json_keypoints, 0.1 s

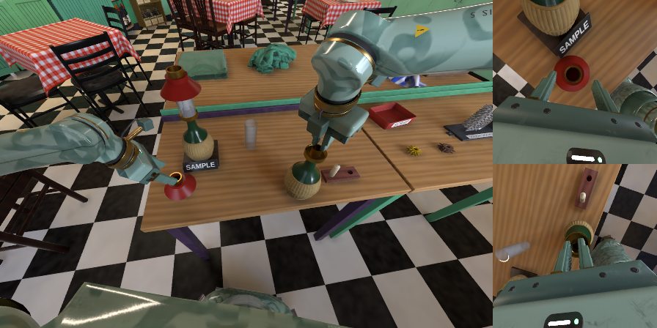R 490 -128 213, 19 -18 -97, -69 -73 0, 14. L 430 277 98, 31 -27 -91, -67 -75 0, 68. Camera 181 10 506, 60 8 -79, 13 -99 0
{"right": {"points": [466.9, -107.1, 328.5, 501.6, -116.2, 212.8, 478.5, -140.7, 212.7]}, "left": {"points": [392.9, 308.9, 207.3, 400.8, 243.8, 97.7, 459.2, 309.3, 98.1]}}

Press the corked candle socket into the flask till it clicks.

{"right": {"points": [467.2, -108.0, 308.3, 501.1, -117.2, 192.3, 477.7, -142.0, 192.5]}, "left": {"points": [394.0, 308.8, 206.6, 401.8, 243.7, 97.0, 460.2, 309.1, 97.3]}}
